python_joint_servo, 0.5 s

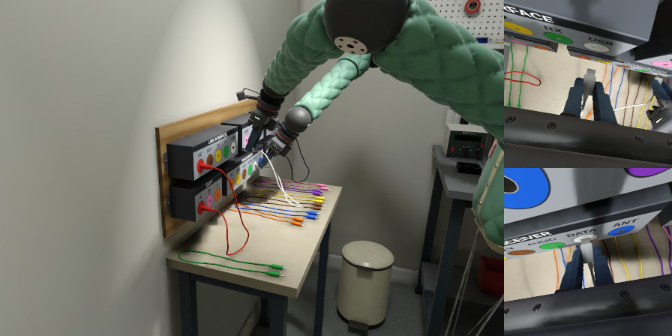R joints 116 31 -126 109 -116 56 90, 846 -89 931, 58 0 -81, 0 -100 0, 16. L joints 124 33 -122 107 -88 63 71, 817 106 1044, 38 0 -92, 0 -100 0, 16. Torso joints 583. Base. Camera 424 1116 1321, 34 -89 -30, -93 -36 1
right.servo_j([2.025, 0.536, -2.196, 1.911, -2.023, 0.975, 1.565])
right.gripper.move(0.016)
left.servo_j([2.171, 0.584, -2.127, 1.870, -1.536, 1.096, 1.231])
left.gripper.move(0.016)
torso.move(0.583)
base.move(0.000, 0.000, 0.000)

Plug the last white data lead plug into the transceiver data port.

right.servo_j([2.019, 0.527, -2.199, 1.872, -2.012, 0.951, 1.543])
right.gripper.move(0.000)
left.servo_j([2.168, 0.582, -2.126, 1.865, -1.534, 1.096, 1.227])
left.gripper.move(0.000)
